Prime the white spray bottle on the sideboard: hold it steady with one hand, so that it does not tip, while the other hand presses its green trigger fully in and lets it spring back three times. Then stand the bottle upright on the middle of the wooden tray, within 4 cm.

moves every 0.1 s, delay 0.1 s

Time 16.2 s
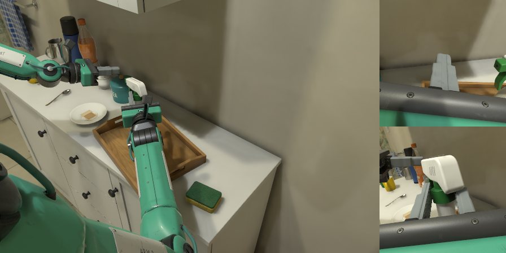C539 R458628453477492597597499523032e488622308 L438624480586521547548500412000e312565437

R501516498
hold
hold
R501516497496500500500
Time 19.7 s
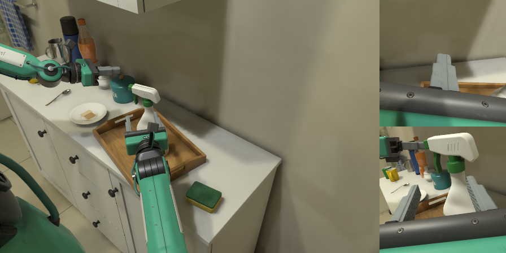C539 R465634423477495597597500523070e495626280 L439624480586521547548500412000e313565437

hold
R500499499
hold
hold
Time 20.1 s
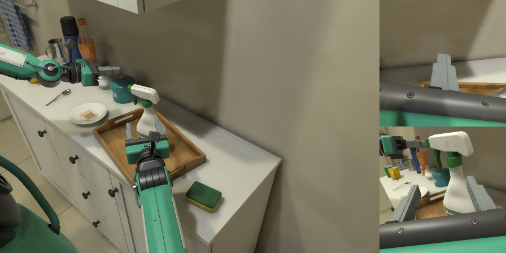C539 R465634422477495597597500523070e496626278 L439624481586521547548500412000e313565437

hold
R501499498
R503500498
hold
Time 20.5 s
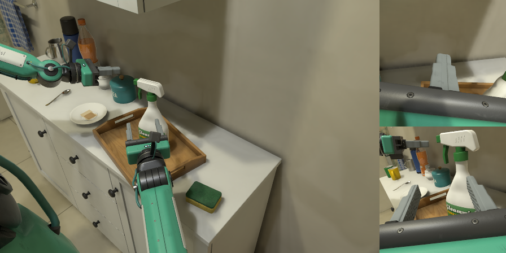C539 R466634422477495597597500523070e496626277 L439624480586521547548500412000e313565437

hold
hold
hold
hold
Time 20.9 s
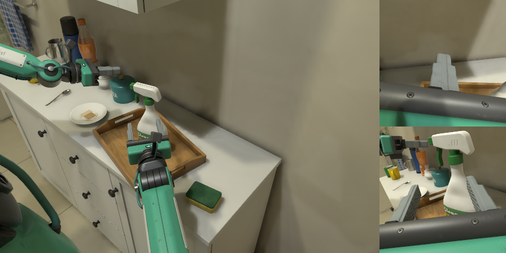C539 R466634422477495597597500523070e496626277 L439624481586521547548500412000e313565437

hold
hold
hold
hold
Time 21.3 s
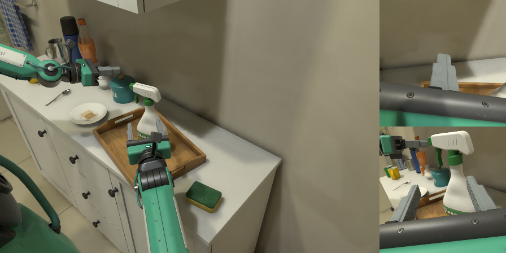C539 R466634422477495597597500523070e496626277 L439624481586521547548500412000e313565437

hold
hold
hold
hold
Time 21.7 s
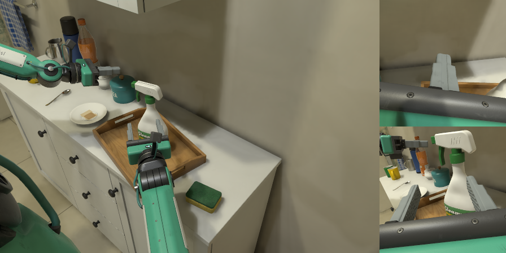C539 R466634422477495597597500523070e496626277 L439624481586521547548500412000e313565437

hold
hold
hold
hold
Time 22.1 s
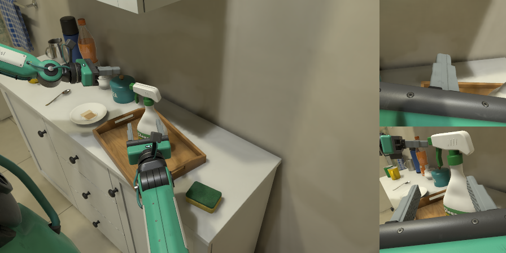C539 R466634422477495597597500523070e496626277 L439624481586521547548500412000e313565437

hold
hold
hold
hold
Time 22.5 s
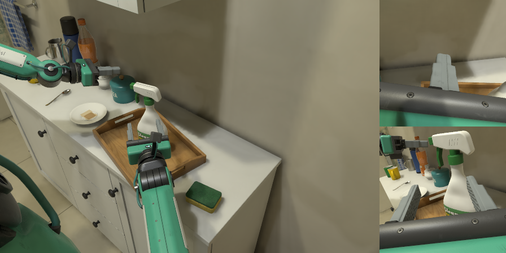C539 R466634422477495597597500523070e496626277 L439624481586521547548500412000e313565437

hold
hold
R507499500500497500500
R515499502500493500500
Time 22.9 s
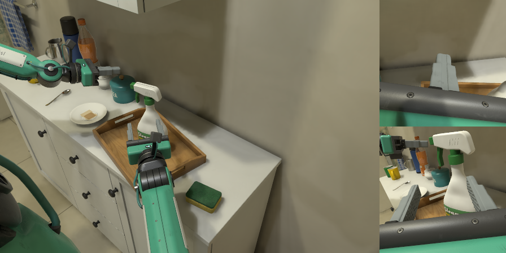C539 R468634422474495596597500526070e499625278 L438624481586521547548500412000e313565437

R523499506500489500500
R525499510500485500500
R519498513500482500500e555445546
R509498515500483500500e538449551
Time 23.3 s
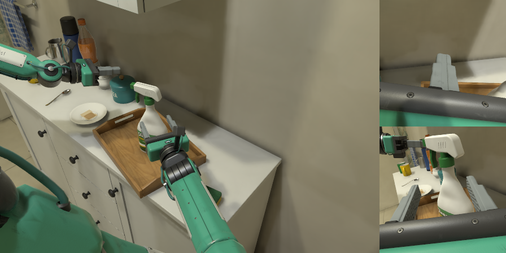C539 R476634427456494590590500544070e522606292 L439624481586521547548500412000e313565437

R498497521500487500500e519460552
R488497528500492500500e502472551
R481497532499496499500
R480497532
